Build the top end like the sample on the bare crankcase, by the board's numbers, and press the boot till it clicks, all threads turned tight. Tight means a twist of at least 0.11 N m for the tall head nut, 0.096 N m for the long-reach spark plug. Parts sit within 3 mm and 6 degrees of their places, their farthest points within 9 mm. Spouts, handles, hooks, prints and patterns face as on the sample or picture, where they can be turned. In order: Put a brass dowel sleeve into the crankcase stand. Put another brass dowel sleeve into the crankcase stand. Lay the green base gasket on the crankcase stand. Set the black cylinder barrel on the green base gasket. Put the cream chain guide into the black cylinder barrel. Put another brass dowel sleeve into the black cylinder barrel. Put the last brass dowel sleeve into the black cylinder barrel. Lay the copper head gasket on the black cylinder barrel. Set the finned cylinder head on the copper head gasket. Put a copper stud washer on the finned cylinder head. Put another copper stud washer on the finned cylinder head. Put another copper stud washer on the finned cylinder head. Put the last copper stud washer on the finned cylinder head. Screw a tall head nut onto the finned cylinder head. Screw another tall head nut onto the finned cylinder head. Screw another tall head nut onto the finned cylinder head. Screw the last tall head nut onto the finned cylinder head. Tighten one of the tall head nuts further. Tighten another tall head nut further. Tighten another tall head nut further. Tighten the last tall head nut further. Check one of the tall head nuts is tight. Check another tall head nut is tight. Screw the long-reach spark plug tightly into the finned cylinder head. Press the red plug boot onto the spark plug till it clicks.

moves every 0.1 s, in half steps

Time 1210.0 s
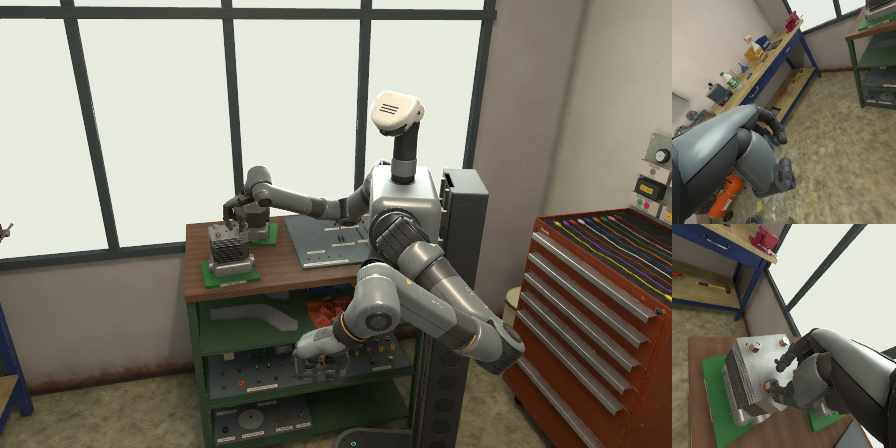C525 R416691644500600500415500553012t512525624i525564625m506544575r487540566e514683662 L496668435500600500597500475010t518472607i526435609m506456575r487460567e586667459

R509500455t506504500
R525500481
R534500512t501502500
R527500539
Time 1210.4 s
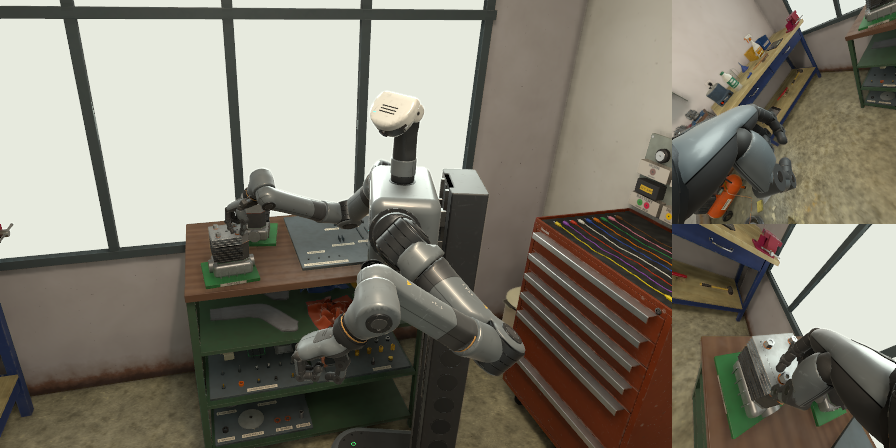C525 R420691640499600500415499552009t517529624i525565625m506544575r487540566e516685661 L496668435500600500597500475010t518472607i526435609m506456575r487460567e586667460

R510500550e522492522
R491500544
R474500521i500497499 L499498502
R466500488i500499500
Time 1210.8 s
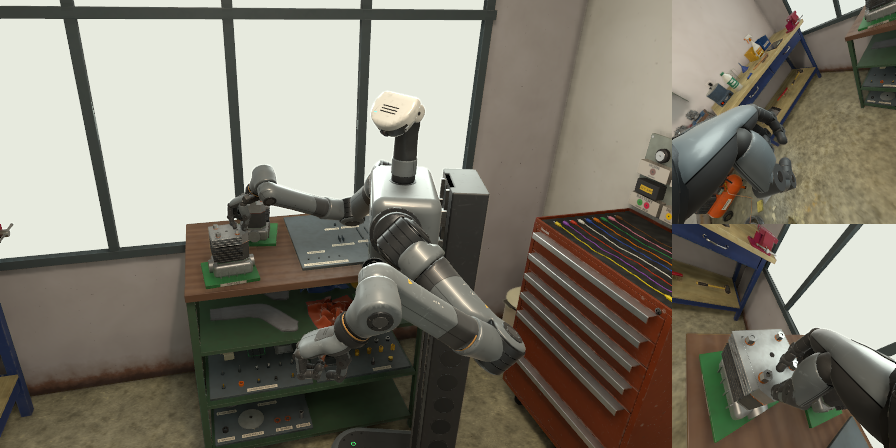C525 R419691648499600500415500553008t517529624i525564625m506544575r487540566e517683664 L496668435500600500597500475010t518472607i526435609m506456575r487460567e586668459

R469500460 L499502497
R491500452
R510500453
R524498479t506505499
